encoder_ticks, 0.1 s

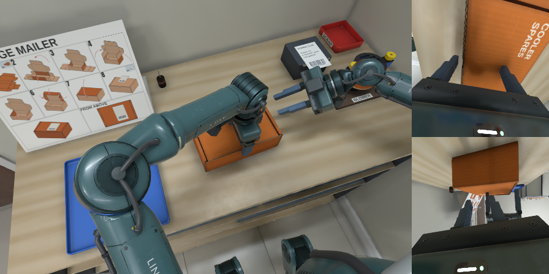R joints 74 54 -74 97 -57 48 -62, 521 -114 120, 20 84 -51, -98 13 -17, 36. L joints 116 12 -118 88 -65 70 -23, 477 22 86, 5 0 -100, 100 2 5, 89. Torso joints 301. Base. Camera 196 174 678, 46 -10 -88, -29 -96 -5
2892,2668,1203,3152,1401,2596,1341,36,3365,2185,711,3051,1303,2842,1788,89,301,0,0,2048

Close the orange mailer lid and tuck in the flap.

3049,2681,1089,3252,1088,2577,1619,36,3378,2194,727,3043,1317,2875,1747,89,301,0,0,2048
